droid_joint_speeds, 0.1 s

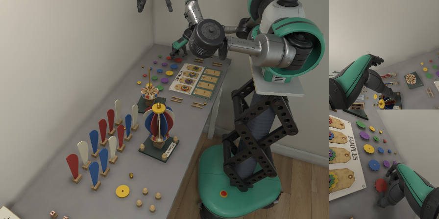R joints 4 38 13 67 70 -62 -64, 426 -487 26, 0 0 -100, 87 49 0, 33, tips 15 14 109, 15 79 110, 6 44 74, -10 40 66, -21 39 59. L joints 98 14 -61 87 59 -107 61, 499 -15 542, 0 0 -100, -100 0 0, 96, tips 15 12 123, 21 -106 124, 4 -106 125, -13 -107 122, -28 -104 102. Torso joints 373. Base. Camera 343 1046 975, 8 -73 -68, -99 -12 0

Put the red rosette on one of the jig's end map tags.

[0.05, -0.03, -0.02, -0.11, 0.00, 0.03, -0.08, 0.66, 0.000, 0.000, 0.000, 0.000, 0.000, 0.000, 0.000, 0.000, 0.000, 0.000, 0.000, 0.000, 0.000, 0.000, 0.000, 0.00, 0.00, 0.00, 0.00, 0.00, 0.00, 0.00, 0.00, 0.000, 0.000, 0.000, 0.000, 0.000, 0.000, 0.000, 0.000, 0.000, 0.000, 0.000, 0.000, 0.000, 0.000, 0.000, 0.000, 0.000, 0.000, 0.00]
